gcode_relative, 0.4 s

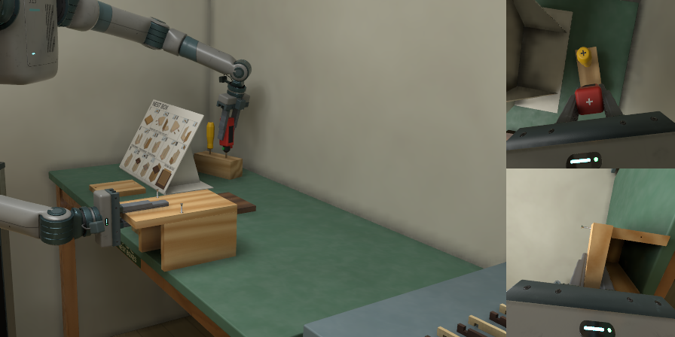R 482 -164 129, 79 62 0, 0 0 -100, 18. L 530 671 156, -21 15 -97, 57 82 0, 42. Base. Camera 812 -1563 599, -8 97 -25, 100 9 3

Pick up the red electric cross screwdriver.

T1 G91 G1 X0.0 Y0.0 Z0.0 A0.0 B0.0 C0.0 S0.0
T2 G91 G1 X-0.1 Y0.8 Z28.8 A0.0 B0.0 C0.0 S31.8
